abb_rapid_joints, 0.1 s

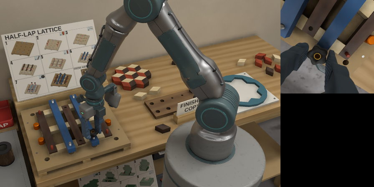R joints -45 33 123 0 24 -154, 346 316 107, 0 0 -100, 33 -95 0, 39. Torso joints 298. Base. Camera -655 604 1077, 72 -34 -60, -41 -91 2
MoveAbsJ [-45.1,33.2,122.7,-0.2,24.0,-153.7], vmax, fine, tool0;
g_MoveTo 39.2;
Set_torso [297.9];
Set_base [0.0,0.0,0.0];

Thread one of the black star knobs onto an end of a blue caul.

MoveAbsJ [-45.2,32.6,123.0,-0.2,24.4,-153.6], vmax, fine, tool0;
g_MoveTo 29.8;
Set_base [0.0,0.2,0.0];
